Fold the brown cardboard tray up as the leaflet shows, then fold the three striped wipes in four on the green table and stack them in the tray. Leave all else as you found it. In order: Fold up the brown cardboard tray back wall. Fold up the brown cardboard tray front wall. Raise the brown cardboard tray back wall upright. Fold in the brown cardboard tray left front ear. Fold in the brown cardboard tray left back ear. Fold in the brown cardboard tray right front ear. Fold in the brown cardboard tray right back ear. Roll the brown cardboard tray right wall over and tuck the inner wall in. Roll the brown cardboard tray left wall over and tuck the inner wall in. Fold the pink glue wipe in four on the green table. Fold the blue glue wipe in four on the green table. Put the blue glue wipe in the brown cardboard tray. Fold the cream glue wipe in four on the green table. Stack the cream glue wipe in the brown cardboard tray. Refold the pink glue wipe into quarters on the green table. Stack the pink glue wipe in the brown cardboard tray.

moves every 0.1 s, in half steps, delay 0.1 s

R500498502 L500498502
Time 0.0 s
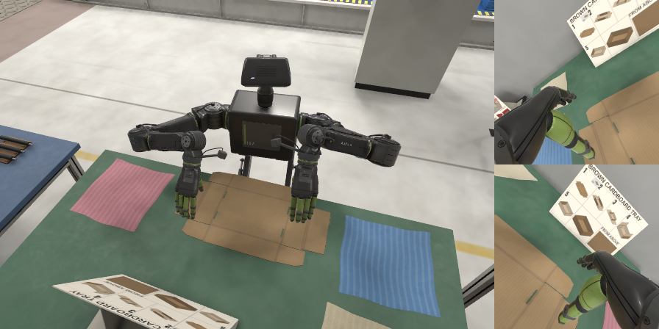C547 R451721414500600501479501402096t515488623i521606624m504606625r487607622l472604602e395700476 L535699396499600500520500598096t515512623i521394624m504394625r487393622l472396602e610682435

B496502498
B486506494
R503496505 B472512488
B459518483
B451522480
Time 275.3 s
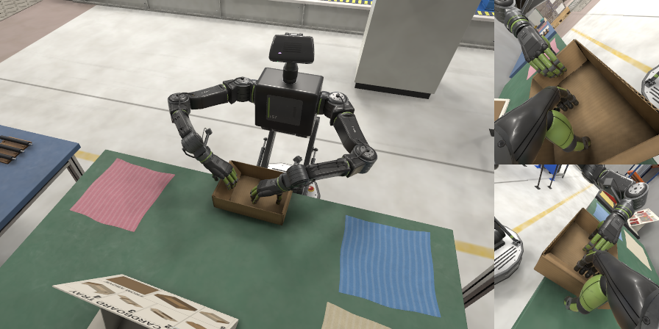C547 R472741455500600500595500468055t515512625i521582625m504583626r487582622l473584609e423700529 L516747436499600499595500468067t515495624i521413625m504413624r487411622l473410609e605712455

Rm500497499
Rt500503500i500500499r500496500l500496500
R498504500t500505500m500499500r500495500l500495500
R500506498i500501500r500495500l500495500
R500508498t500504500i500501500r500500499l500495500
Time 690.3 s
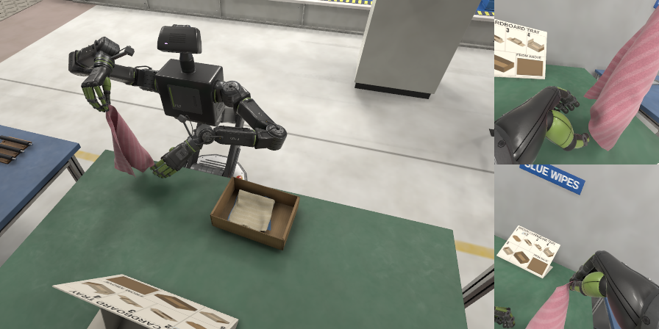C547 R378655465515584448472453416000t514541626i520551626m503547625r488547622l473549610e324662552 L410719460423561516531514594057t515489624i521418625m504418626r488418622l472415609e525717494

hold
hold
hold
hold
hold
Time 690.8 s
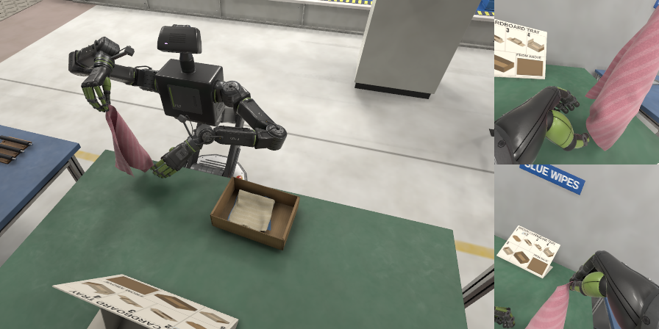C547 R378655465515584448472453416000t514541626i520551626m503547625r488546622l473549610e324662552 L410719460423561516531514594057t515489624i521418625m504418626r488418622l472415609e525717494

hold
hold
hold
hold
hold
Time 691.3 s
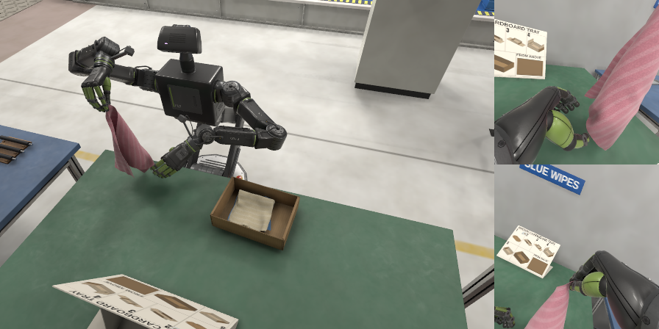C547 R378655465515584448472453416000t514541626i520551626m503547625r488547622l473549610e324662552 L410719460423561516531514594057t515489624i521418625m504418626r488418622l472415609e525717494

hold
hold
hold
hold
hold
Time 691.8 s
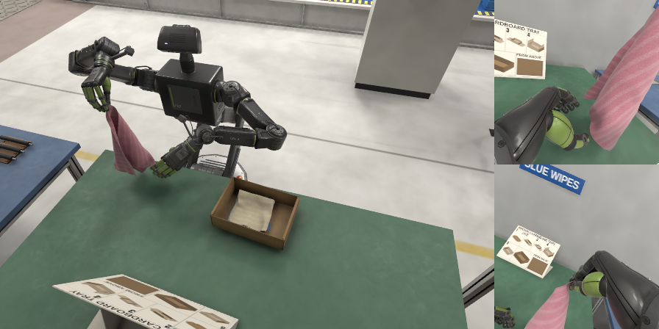C547 R378655465515584448472453416000t514541626i520551626m503547625r488547622l473549610e324662552 L410719460423561516531514594057t515489624i521418625m504418626r488418622l472415609e525717494

hold
hold
hold
hold
hold
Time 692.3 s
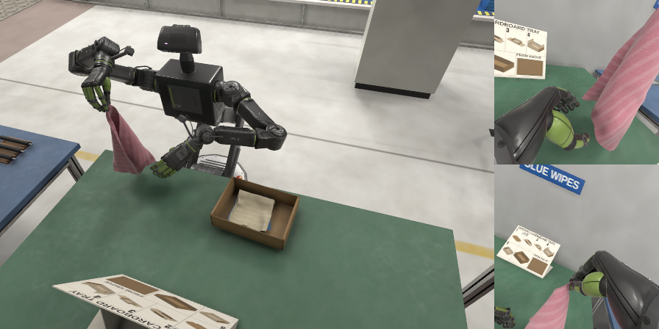C547 R378655465515584448472453416000t514541626i520551626m503547625r488546622l473549610e324662552 L410719460423561516531514594057t515489624i521418625m504418626r488418622l472415609e525717494

hold
hold
hold
hold
hold
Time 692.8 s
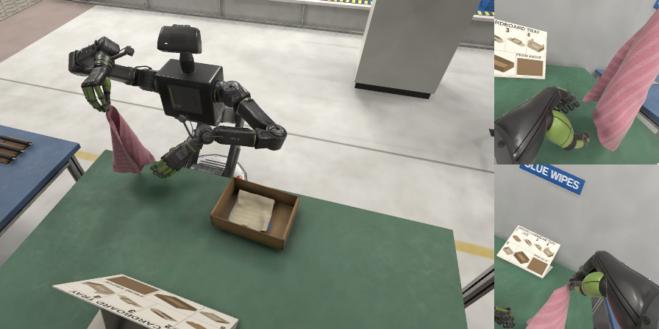C547 R378655465515584448472453416000t514541626i520551626m503547625r488547622l473549610e324662552 L410719460423561516531514594057t515489624i521418625m504418626r488418622l472415609e525717494

hold
hold
hold
hold
hold
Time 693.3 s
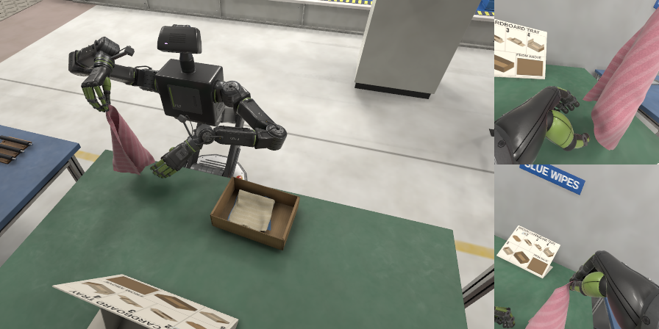C547 R378655465515584448472453416000t514541626i520551626m503547625r488546622l473549610e324662552 L410719460423561516531514594057t515489624i521418625m504418626r488418622l472415609e525717494

hold
hold
hold
hold
hold
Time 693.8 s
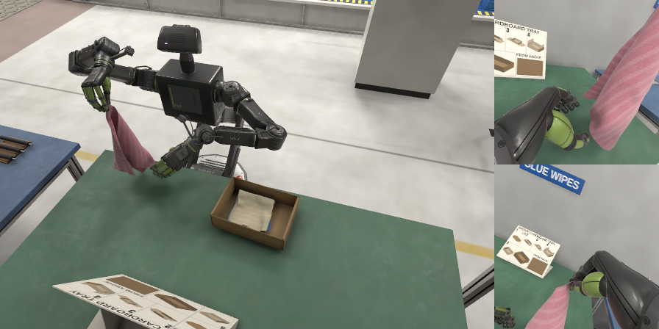C547 R378655465515584448472453416000t514541626i520551626m503547625r488546622l473549610e324662552 L410719460423561516531514594057t515489624i521418625m504418626r488418622l472415609e525717494

hold
hold
hold
hold
hold
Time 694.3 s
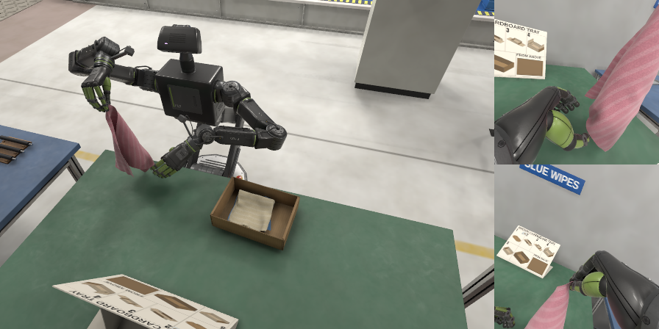C547 R378655465515584448472453416000t514541626i520551626m503547625r488547622l473549610e324662552 L410719460423561516531514594057t515489624i521418625m504418626r488418622l472415609e525717494

hold
hold
hold
hold
hold
hold
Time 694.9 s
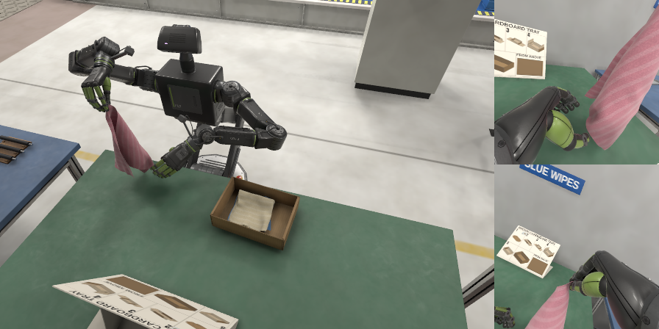C547 R378655465515584448472453416000t514541626i520551626m503547625r488546622l473549610e324662552 L410719460423561516531514594057t515489624i521418625m504418626r488418622l472415609e525717494

hold
hold
L497498493502504502500t500494500i500505500m500505499r500505500l500505500
L493498484505510503500t500493500l500506500
L489498475507514506500i500505500m500505500r500505500
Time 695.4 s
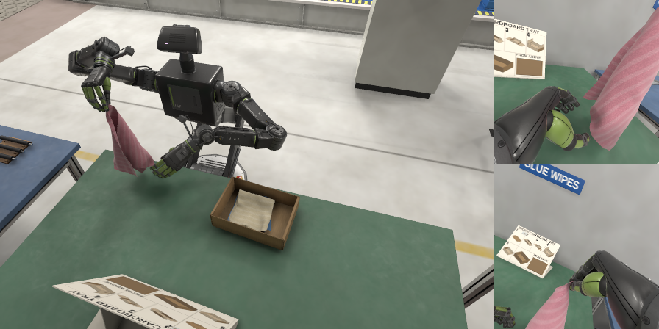C547 R378655465515584448472453416000t514541626i520551626m503547625r488547622l473549610e324662552 L409719459422561518532513594055t515488624i521419625m504418625r488419622l472416609e525717494

L488496469509516508500t500498500i500501500m500500501r500503500l500503500
L487498466510518508500t500494500i500503500m500501500
L487498465510518508500t500499500i500501500
L487498466509518508500t500493499i500504499m500503499
L487498466509518508500t500501500i500501500m500502500
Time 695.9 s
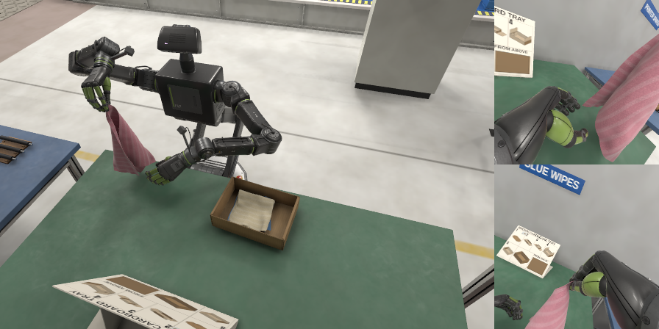C547 R378655465515584448472453416000t514541626i520551626m503547625r488547622l473549610e324662552 L406719451423553535545508589042t515480624i521424625m504423625r488424622l472422609e518720491

L484496468510518508500t500502500i500500501
L484496472511518506500i500499501e453508482
L481498486507512506500
L476496499502506502500
L471498510500502500500
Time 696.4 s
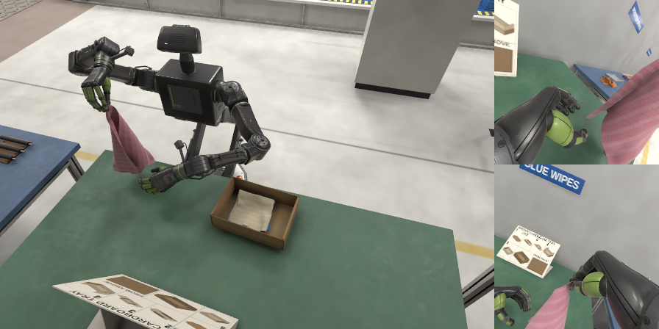C547 R378655465515584448472453416000t514541626i520551626m503547625r488547622l473549610e324662552 L402718444426544551559504581042t515482624i521425626m504425625r488424622l472422609e506723486

L470498518
L469498520
L469496520
L469498520
L471498520
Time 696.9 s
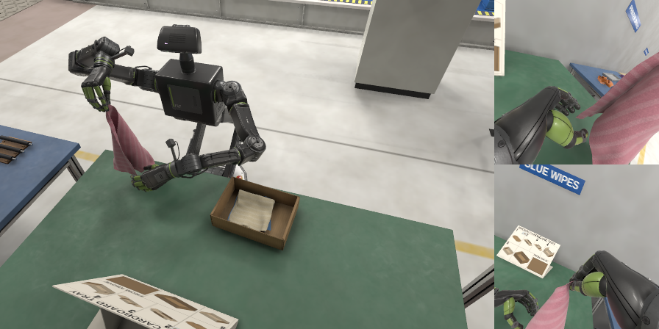C547 R378655465515584448472453416000t514541626i520551626m503547625r488547622l473549610e323662553 L394718448427544552560503580042t515482624i521425626m504425625r488424622l472422609e502724484

L476496517
L483498513
hold
L497498503
hold
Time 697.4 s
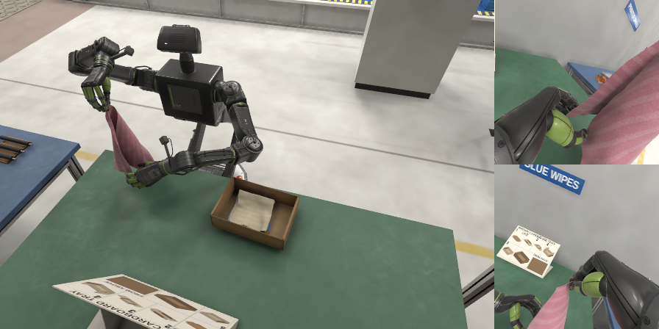C547 R378655465515584448472453416000t514541626i520551626m503547625r488547622l473549610e323662553 L388718451427544552559503580042t515482624i521425626m504425625r488424622l472422609e499723484

hold
hold
hold
hold
hold
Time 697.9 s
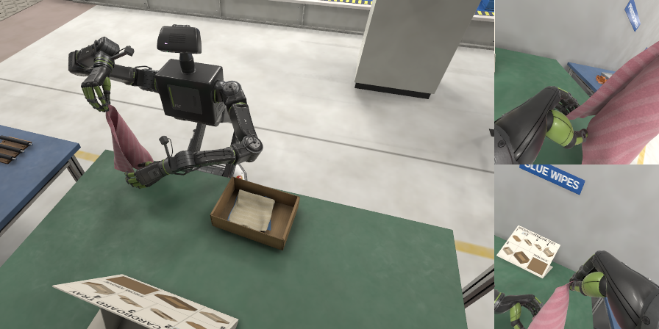C547 R378655465515584448472453416000t514541626i520551626m503547625r488546622l473549610e323662552 L388718451427544552559503580042t515482624i521425626m504425625r488424622l472422609e499723484

hold
hold
hold
hold
hold
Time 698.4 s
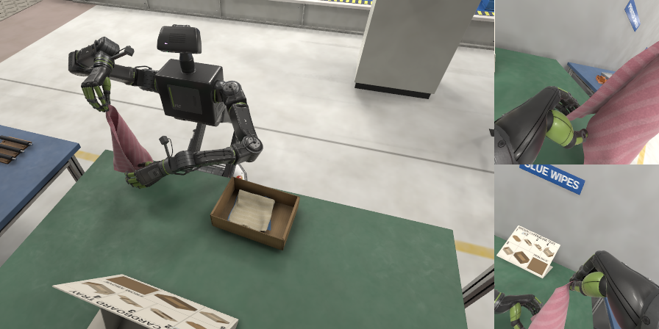C547 R378655465515584448472453416000t514541626i520551626m503547625r488546622l473549610e323662552 L388718451427544552559503580042t515482624i521425626m504425625r488424622l472422609e499723484

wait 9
Lt500496500i500506499m500504500r500506500l500506500
hold
Lt500496500i500505500m500505500r500506500l500505500
Lt500496500i500503500m500505500r500506500l500505500
Li500503500r500506500l500505500
Lt500497500i500504500m500504500r500506500l500505500
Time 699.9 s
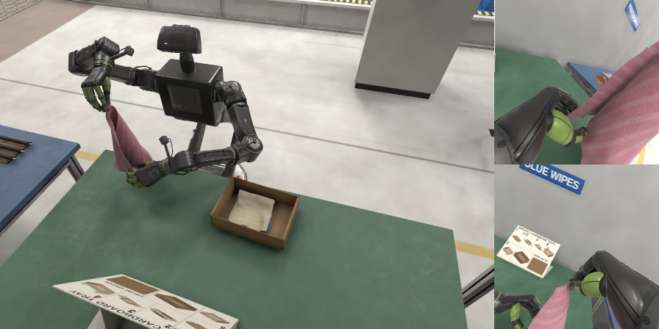C547 R378655465515584448472453416000t514541626i520551626m503547625r488546622l473549610e323662552 L388718451427544552559503580032t515477624i521431625m504430625r488431622l472428609e499723484

Lt500496500i500504500m500505500r500506500l500505500
Lt500496500i500504500r500506500l500505500
Lt500496500i500504500m500505500r500506499l500505500
Lt500496500i500504500m500505500r500506499l501505500
Lt500496500i500504500r500506500l501505500
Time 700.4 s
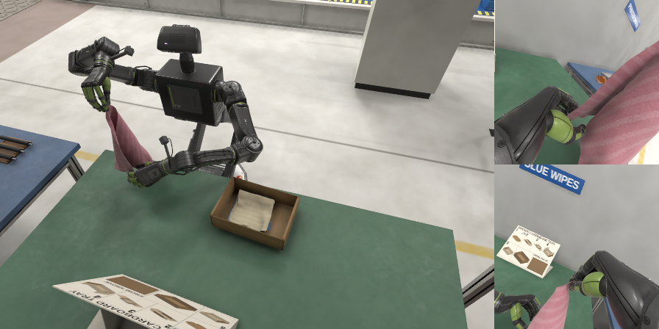C547 R378655465515584448472453416000t514541626i520551626m503547625r488546622l473549610e323662552 L388718451427544552559503580020t515472624i521437625m504437625r488441622l472437609e499723484

Lt500496500i500504500m500505500l500505500
Lt500496500i500504500m500505500r500505500l500505500
Lt500496500i500504500m500505500r500505500l500505500
Lt500496500i500505500m500505500r500505500l500505500
Lt500495500i500505500m500505500r500504500l500505500
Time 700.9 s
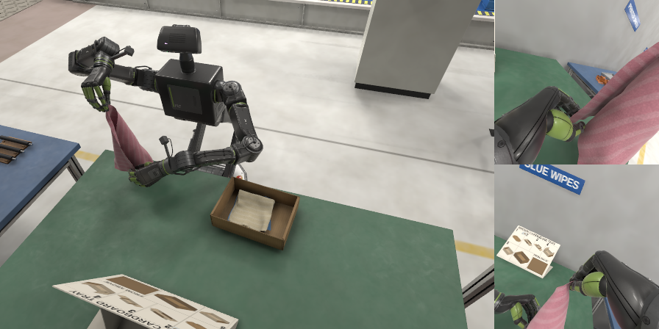C547 R378655465515584448472453416000t514541626i520551626m503547625r488547622l473549610e323662552 L388718451427544552559503580008t515466624i521443625m504445625r488449622l472444609e499723484

Lt500495500i500505500r500499500l500503500
Lt500495500l501500500
Lt499495500i500505499m500505500r500501500l500503500
Lt499494500i500506499
Lt500493500
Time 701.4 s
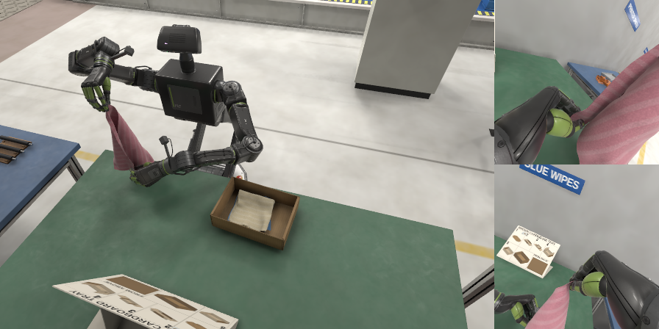C547 R378655465515584448472453416000t514541626i520551626m503547625r488546622l473549610e323662552 L388718451427544552559503580000t515462625i521448626m504450626r488450622l472449609e499723484

Lt500495498i500503499m500502499
Lt501487496i499507498m500504498
Lt502480492i499510496m501506497
Lt502476491i499511496m501506497
hold
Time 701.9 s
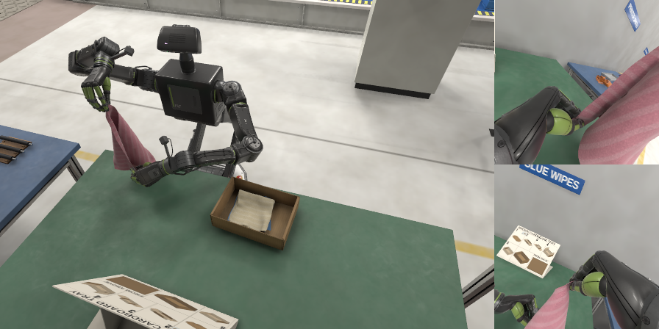C547 R378655465515584448472453416000t514541626i520551626m503547625r488546622l473549610e323662552 L388718451427544552559503580000t515461626i521450626m504453626r488453622l472452609e499723484

Lt502478492
hold
hold
hold
hold
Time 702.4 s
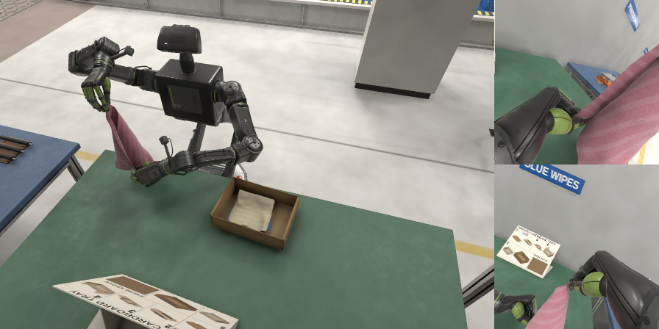C547 R378655465515584448472453416000t514541626i520551626m503547625r488546622l473549610e323662552 L388718451427544552559503580000t515459625i522449626m504452626r488453622l472452609e499723484

hold
hold
hold
hold
hold
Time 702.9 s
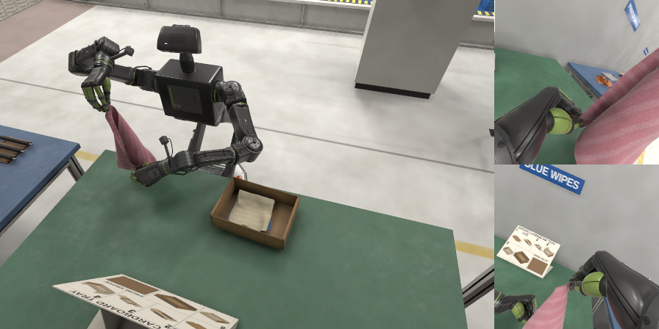C547 R378655465515584448472453416000t514541626i520551626m503547625r488547622l473549610e323662552 L388718451427544552559503580000t514459625i522450626m504452626r488453622l472452609e499723484

hold
hold
hold
hold
hold
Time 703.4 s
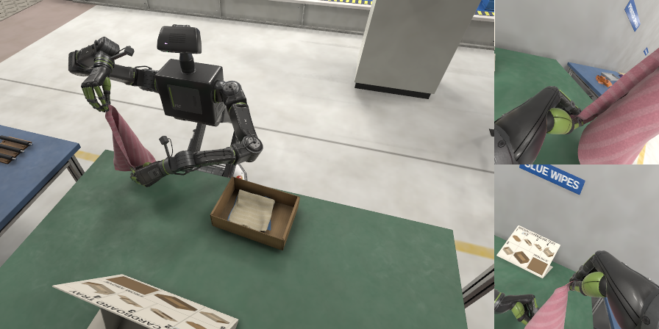C547 R378655465515584448472453416000t514541626i520551626m503547625r488547622l473549610e323662552 L388718451427544552559503580000t514459625i522450626m504451626r488453622l472452609e499723484

hold
hold
hold
hold
hold
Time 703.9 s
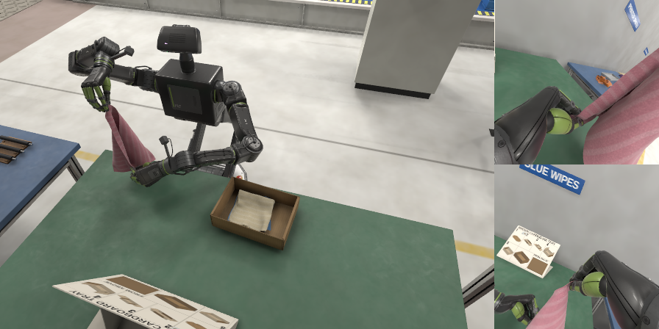C547 R378655465515584448472453416000t514541626i520551626m503547625r488547622l473549610e323662552 L388718451427544552559503580000t514459625i522450626m504451627r488453622l472452609e499723484

hold
hold
hold
hold
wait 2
R496498501 L508492500496498499500
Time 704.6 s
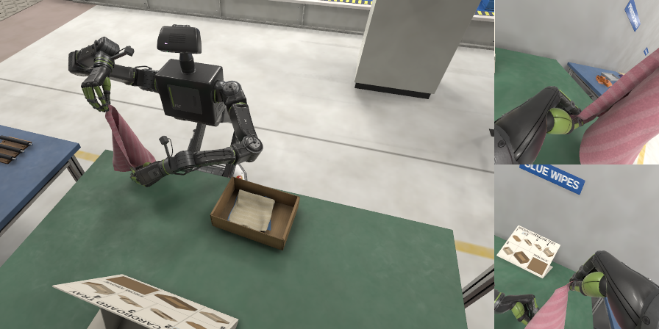C547 R378655465515584448472453416000t514541626i520551626m503547625r488547622l473549610e323662552 L388718451427544552559503580000t514459625i522450626m504451627r488453622l472452609e499723484

R490498500498498500500 L517486496494496499500
R484500499e490504508 L526480491490492498500
R480502496 L531474488487490495500
R480504496500500498500 L533470489485490495500e530468504
R479506493 L533470489485490495500
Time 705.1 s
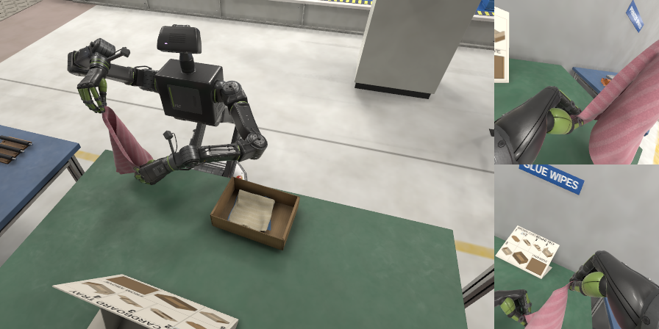C547 R375656464516584448472453416000t514541626i520551626m503547625r488547622l473549610e322663554 L394714448425550544555509583000t514459625i522450626m504452626r488453622l472452609e504720484

R479504493 L531470490485490493500
R479506493498498498500 L529466490487490493500
R480506496 L527464489486490491500
R478508495501498496500 L525464489486490489500
R480508496 L522462491486490491500
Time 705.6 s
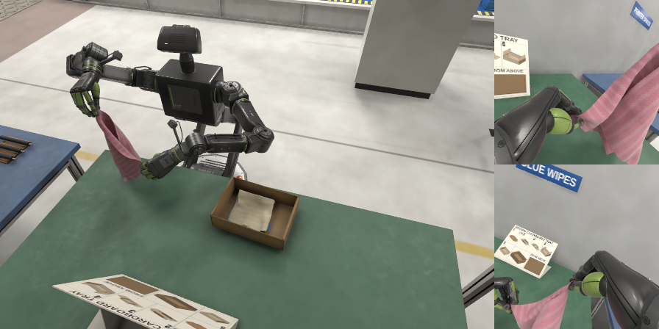C547 R369658462518583448472453416000t514541626i520551626m503547625r488546622l473549610e319666555 L402706444426560529547517587000t514459625i522450626m504452626r488453622l472452609e511712486

R481510494501500496500 L522462491486490491500
R481510494501498496500 L522460491486490489500
R480510496 L522460491486490489500
R482512496501498496500 L521460490484488488500
R485512495 L518460492484488488500
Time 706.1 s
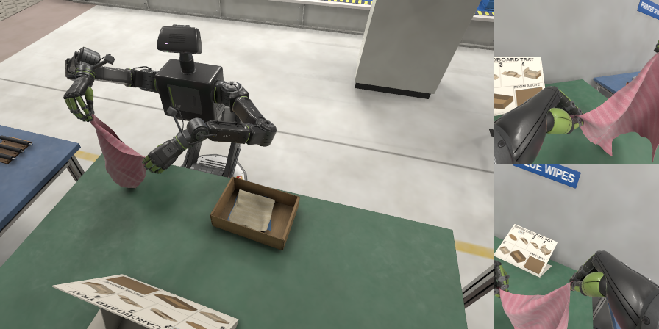C547 R364661460522583449472455415000t514541626i520551626m503547625r488547622l473549610e316670555 L408696440430570513541524588000t514459625i522450626m504452626r488453622l472452609e513704487

R483512494502500498500 L514456493486490489500
R483514494502500498500 L511456494486490489500
R485514493501500496500 L507454495486490489500
R485514493 L504454499486490489500e489460502
R485514495500498498500 L504452499486490489500
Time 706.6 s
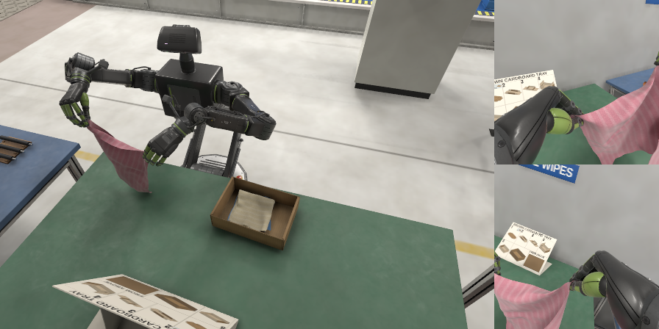C547 R360665458524583450471457414000t514541626i520551626m503547625r488547622l473549610e313674555 L412685437437578497535532588000t514459625i522450626m504452626r488453622l472452609e512696487

R485514495502498498500 L507454497486488489500
R487514493 L505454497486488489500
R487514493500500498500 L505456497488490489500
R489512496 L504462499490492490500
R492506498500500498500 L502472500491494492500
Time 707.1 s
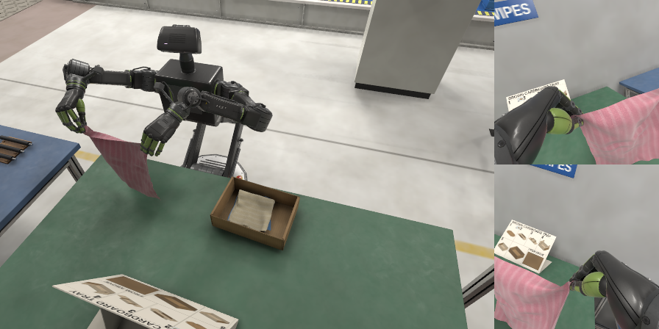C547 R356670455526583451471459414000t514541626i520551626m503547625r488547622l473549610e312677555 L414673436447583481530539587000t514459625i522450626m504452626r488453622l472452609e508686488

R498502502 L502484500
hold
hold
hold
R500498502
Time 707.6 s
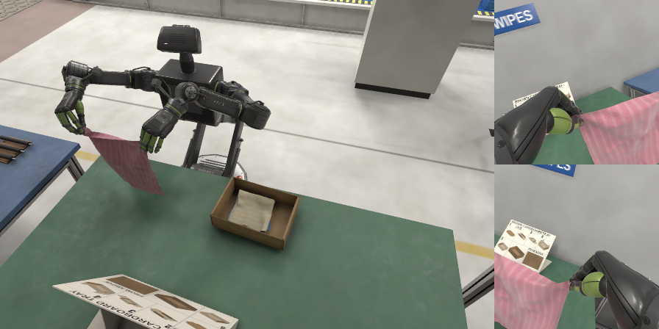C547 R355671455527583452471459413000t514541626i520551626m503547625r488546622l473549610e311678556 L414671435449583478529541587000t514459625i522450626m504452626r488453622l472452609e506684488

L502498502
hold
L503498503
hold
hold
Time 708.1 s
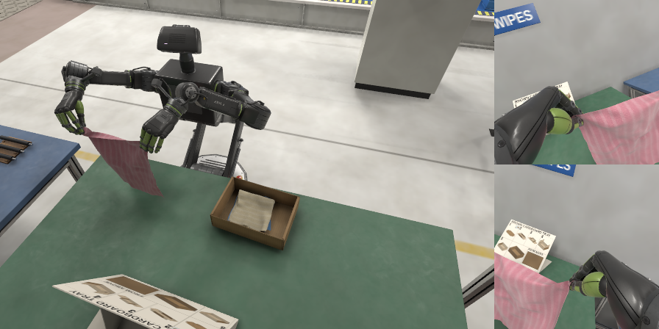C547 R355671455527583452471459413000t514541626i520551626m503547625r488546622l473549610e311678556 L414671435449583478529541587000t514459625i522450626m504452626r488453622l472452609e506684488

hold
hold
hold
hold
hold
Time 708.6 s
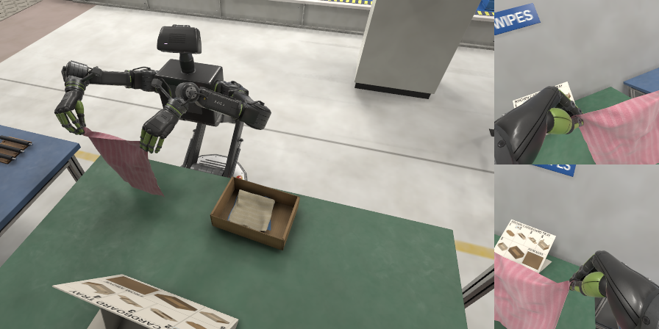C547 R355671455527583452471459413000t514541626i520551626m503547625r488546622l473549610e311678556 L414671435449583478529541587000t514459625i522450626m504452626r488453622l472452609e507684488

hold
hold
R498498498498494500500e498502502 L500500492498500500500
R496500491496488499500e496506501 L498502481
R493502486496482499500 L494504470498500502500
R492504482494478501500 L492506461496498501500
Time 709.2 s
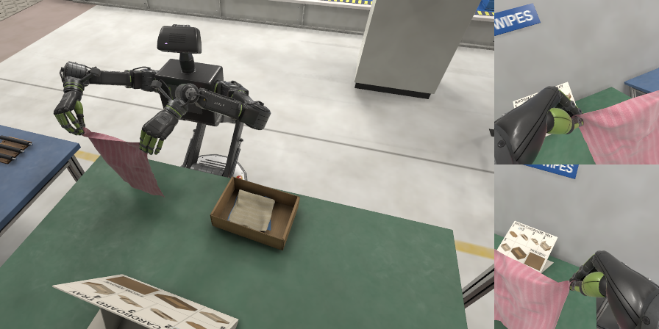C547 R355671454529583452475458413000t514541626i520551626m503547625r488546622l473549610e311678556 L414671433449583477529541586000t514459625i522450626m504452626r488453622l472452609e506684488

R492502480492476500500 L493510464
R492502480492474498500 L497514475496500501500
R492502480492474498500 L501518488
R492502480490476498500 L504526499
R492502480490476498500 L506534510
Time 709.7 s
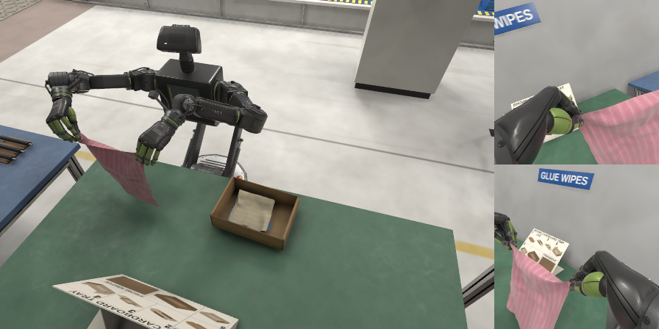C547 R352672448540579455495453412000t514541626i520551626m503547626r488546622l473549610e310685552 L412675425449582475528544585000t514459625i522450626m504452626r488453622l472452609e503687486

R493506484492476498500 L508536518
R496514491494474501500 L509536524e527512508
R498522500494474501500 L510532529500500498500e528508510
R502532511494474499500 L511528535e521510507
R502536519496476499500 L512526537503500497500
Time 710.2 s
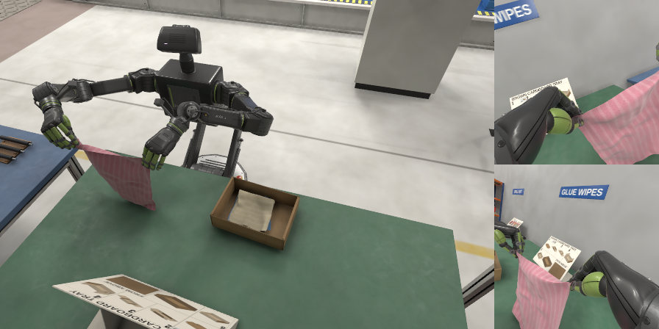C547 R351676444551576460514447417000t514541626i520551626m503548626r488546622l473549610e312693546 L414685429449582474528544585000t514459625i522450626m504452626r488453622l472452609e510691487

R505538524498478500500 L512524537
R508538528498482500500 L514524538502498498500
R512536537500488502500 L515524536502498498500
R513532544502492502500e476516536 L512524537501500496500
R513530546502496502500e476512538 L512522539501500496500
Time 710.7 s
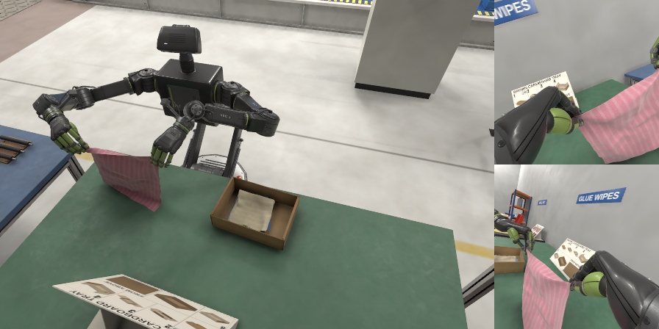C547 R354687451558575468529445422000t514541626i520551626m503548626r488546622l473549610e309702549 L417693439451584475528542586000t514459625i522450626m504452626r488453622l472452609e516694490

R515532546501496504500 L512522539503500497500
R517532547501496504500 L514522540
R517530547502496502500 L514520540502500498500
R516528548503498503500 L514520540502500498500
R516526548503500505500 L514518540503500497500
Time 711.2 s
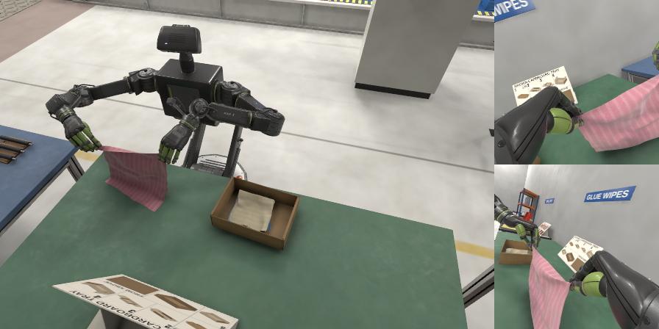C547 R358696464557577471534446423000t514541626i520551626m503548626r488546622l473549610e303707559 L421699449453585476529540587000t514459625i522450626m504452626r488453622l472452609e522696492

R516524550 L514518540
R516526550503500505500 L514518540502500498500
R518524551503502505500 L514518540502500498500e517498514
R518524551503502505500 L514518542503500497500
R518524551e488496547 L514518542
